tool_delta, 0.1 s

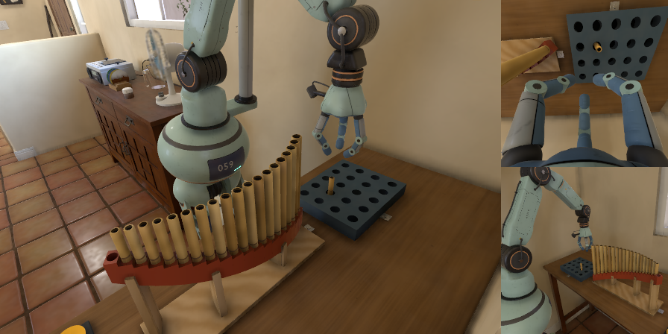R 183 318 577, -1 100 0, 99 1 13, 32, tips 0 -24 147, 21 12 147, -21 12 146. Base. Camera 520, -3 52 85, 100 7 0

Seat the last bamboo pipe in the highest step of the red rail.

R528510541499500500501t500500500i500500500m500500500
